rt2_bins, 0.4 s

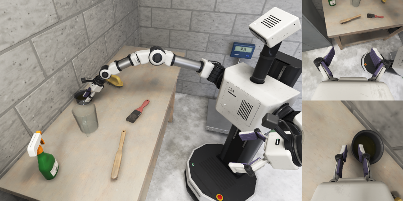R 805 -574 938, 64 -17 -75, 2 -97 23, 31. L 552 274 1258, 33 -68 -65, -87 -49 7, 96. Camera 899 425 1693, -37 -67 -65, -87 49 0

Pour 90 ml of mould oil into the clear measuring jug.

0 134 127 121 128 128 128 172 128 128 128 128 128 128 0
